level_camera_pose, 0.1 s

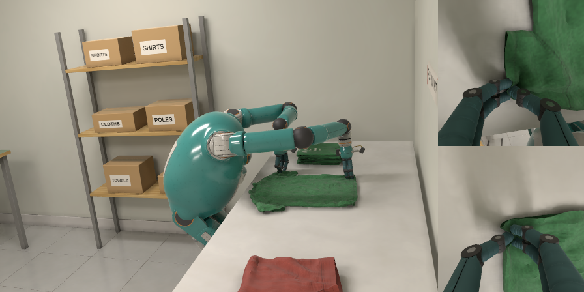R 525 792 2063, 8 99 -10, -30 -7 -95, 0, tips 0 -5 142, 12 6 145, -12 7 144. L 227 790 2230, -5 100 1, -56 -2 -83, 0, tips 0 4 142, 12 -6 144, -12 -6 145. Base. Camera 809, -3 27 96, 99 11 0
R631698766508599490470493405000t500500500i500500500m500500500 L557698807495600501444498417000t500500500i500500500m500500500 B500500500

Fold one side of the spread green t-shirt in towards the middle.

R631697765508599491470494405000t500517491i500485493m500484493 L557694807495600501446498416000t500484490i500515492m500516492
